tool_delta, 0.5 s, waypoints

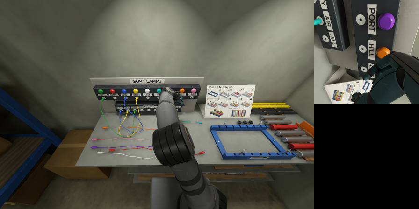R 174 460 538, 70 71 -2, 3 0 100, 17, tips 12 19 104, 12 60 105, 5 37 62. Base. Head 0 42. Camera 741, 0 66 75, 100 0 0

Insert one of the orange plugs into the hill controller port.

R502500498500500500501t500500500i500500500m500499500 B500487500
